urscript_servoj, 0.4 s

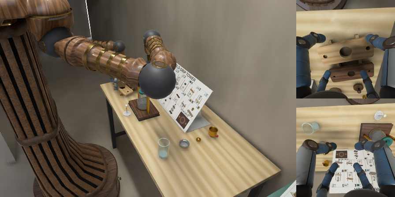R joints 62 88 -97 135 79 -85 28, 510 -230 1015, 9 1 -100, 70 71 7, 76, tips 0 -48 179, 48 0 178, 0 48 179, -47 0 178. L joints 79 50 -112 126 46 -98 7, 464 261 798, 0 0 -100, -72 70 0, 150, tips 0 85 179, 85 0 179, 0 -85 179, -85 0 179. Torso joints 370. Base. Camera 91 -1104 1642, 32 75 -58, 92 -39 0
servoj([1.0827, 1.5288, -1.6880, 2.3641, 1.3723, -1.4865, 0.4971]) # right
rq_move(156) # right
set_thumb([0.000, -0.048, 0.179]) # right
set_index([0.048, 0.000, 0.178]) # right
set_middle([0.000, 0.048, 0.179]) # right
set_ring([-0.047, 0.000, 0.178]) # right
servoj([1.3875, 0.8805, -1.9508, 2.1993, 0.8069, -1.7135, 0.1207]) # left
rq_move(59) # left
set_thumb([0.000, 0.085, 0.179]) # left
set_index([0.085, 0.000, 0.179]) # left
set_middle([0.000, -0.085, 0.179]) # left
set_ring([-0.085, 0.000, 0.179]) # left
set_torso([0.370])
set_base([0.000, 0.000, 0.0000])

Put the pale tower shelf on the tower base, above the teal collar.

servoj([1.2809, 1.5011, -1.8070, 2.3426, 1.2962, -1.4247, 0.2992]) # right
set_index([0.047, 0.000, 0.178]) # right
set_ring([-0.047, 0.000, 0.179]) # right
servoj([1.3868, 0.8798, -1.9524, 2.1960, 0.8048, -1.7117, 0.1199]) # left
rq_move(58) # left
set_torso([0.372])
set_base([0.000, 0.000, -0.0002])
